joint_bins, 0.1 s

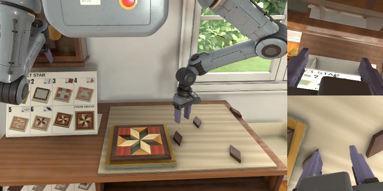R joints -15 59 -38 120 -53 -52 73, 177 -290 72, 0 0 -100, 57 -82 0, 52. L joints -18 14 8 144 84 -105 -77, 335 381 323, 56 0 -83, 0 -100 0, 94. Torso joints 567. Base. Camera -678 -65 595, 90 -5 -42, -5 -100 0

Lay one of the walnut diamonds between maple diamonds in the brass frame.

127 133 135 120 129 140 138 142 128 128 128 128 128 128 128 255 128 128 128 128
